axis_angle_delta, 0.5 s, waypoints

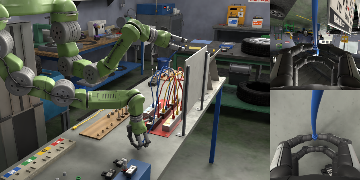R 519 166 13, 5 11 -99, 88 -47 -1, 9, tips 17 -12 130, 18 13 131, -18 5 129, -18 -5 129. L 658 326 489, 68 68 -28, -71 71 0, 9, tips 19 13 130, 18 -12 131, -18 -5 129, -18 5 129. Base. Camera 1062 -884 720, -45 83 -34, 88 48 1

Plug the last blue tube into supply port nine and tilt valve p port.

right position: 0.8 -1.0 3.2; rotation: -0.24 -0.14 -0.96 1.3; gripper: 0.0; thumb: 0.0 1.8 -1.3; index: 0.0 -2.9 -2.3; middle: 0.0 -2.6 -2.2; ring: 0.0 2.5 -2.2
left position: 0.8 -0.5 -4.5; rotation: -0.50 0.37 0.78 20.1; gripper: 0.0; thumb: -0.1 -1.2 -0.8; index: -0.2 2.0 -1.4; middle: 0.0 1.6 -1.1; ring: 0.0 -1.6 -1.2
base: 0.0 0.0 0.0
